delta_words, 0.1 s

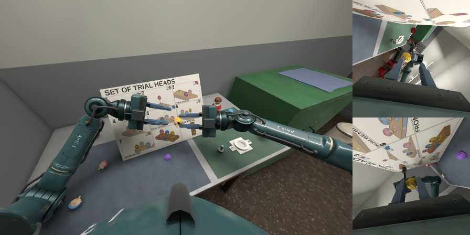R 24 304 328, -98 13 15, 4 86 -50, 28. L -38 274 322, 94 29 15, 20 -88 44, 43. Base. Camera 474, 0 66 75, 100 0 0

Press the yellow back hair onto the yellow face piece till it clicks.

R right 3 up 2 away 2 tipnear 19 cw 3 tipleft 6 close 3 L right 0 B500500500
